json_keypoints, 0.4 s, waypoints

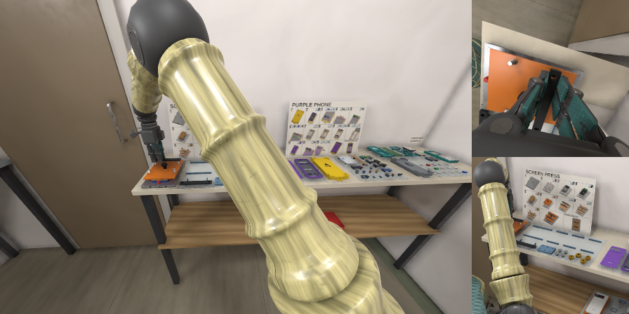R 881 -120 71, 0 0 -100, 85 -52 0, 18. Base. Head -35 28. Camera 125 -52 432, 72 -50 -48, -57 -82 0
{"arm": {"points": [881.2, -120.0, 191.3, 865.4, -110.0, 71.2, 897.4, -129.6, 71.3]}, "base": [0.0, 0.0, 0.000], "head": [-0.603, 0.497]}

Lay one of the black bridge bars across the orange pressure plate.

{"arm": {"points": [881.0, -119.6, 187.3, 868.7, -111.7, 67.3, 894.1, -127.2, 67.3]}, "base": [-0.1, 0.0, 0.000]}
